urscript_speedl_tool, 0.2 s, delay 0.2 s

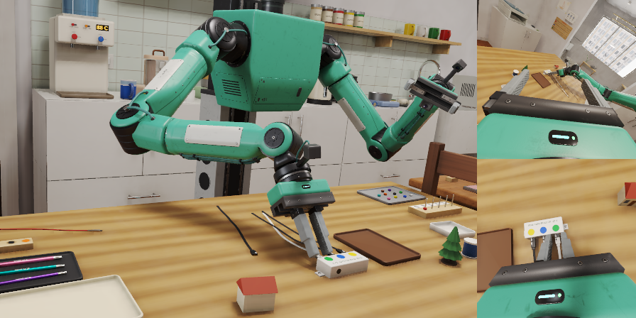R 165 306 728, 33 74 -58, -87 0 -50, 19. L 485 54 1136, -46 7 -89, -83 -38 40, 110. Camera 335, 2 22 98, 100 -8 0

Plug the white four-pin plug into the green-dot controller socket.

speedl(in_tool([0.018, 0.001, -0.040, 0.00, 0.00, 0.00]), a=5) # right
rq_move(216) # right
speedl(in_tool([0.000, 0.000, 0.000, 0.00, 0.00, 0.00]), a=5) # left
rq_move(0) # left
